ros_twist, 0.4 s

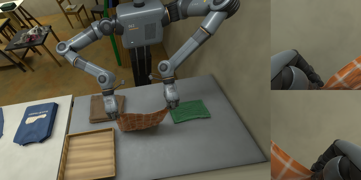R 578 -246 347, 24 -1 -97, 97 0 24, 0, tips 15 47 122, 24 53 126, 6 53 126, -13 48 121. L 586 52 354, 27 1 -96, -96 -2 -27, 0, tips 13 -44 123, 24 -49 125, 6 -54 126, -13 -48 121. Base. Camera 873 -119 999, -57 0 -82, 16 98 -10

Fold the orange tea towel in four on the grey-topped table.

right_twist: {linear: {x: 0.078, y: 0.001, z: -0.062}, angular: {x: -0.01, y: -0.13, z: 0.00}}
right_gripper: {position: 0.000}
right_thumb: {thumb_x: 0.000, thumb_y: 0.000, thumb_z: 0.000}
right_index: {index_x: 0.000, index_y: 0.000, index_z: 0.000}
right_middle: {middle_x: 0.000, middle_y: 0.000, middle_z: 0.000}
right_ring: {ring_x: 0.000, ring_y: 0.000, ring_z: 0.000}
left_twist: {linear: {x: 0.079, y: 0.002, z: -0.062}, angular: {x: 0.00, y: -0.13, z: -0.01}}
left_gripper: {position: 0.000}
left_thumb: {thumb_x: 0.000, thumb_y: 0.000, thumb_z: 0.000}
left_index: {index_x: 0.000, index_y: 0.000, index_z: 0.000}
left_middle: {middle_x: 0.000, middle_y: 0.000, middle_z: 0.000}
left_ring: {ring_x: 0.000, ring_y: 0.000, ring_z: 0.000}
cmd_vel: {linear: {x: 0.000, y: 0.000}, angular: {z: 0.000}}
